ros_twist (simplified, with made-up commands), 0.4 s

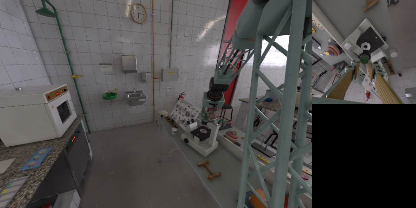R 655 -457 303, 39 -29 -87, 59 81 -1, 31. Base. Camera 68 180 713, 88 -30 -37, -32 -95 0

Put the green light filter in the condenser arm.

twist: {linear: {x: 0.000, y: 0.000, z: 0.000}, angular: {x: 0.02, y: -0.01, z: 0.00}}
gripper: {position: 0.044}
cmd_vel: {linear: {x: 0.000, y: 0.000}, angular: {z: 0.000}}
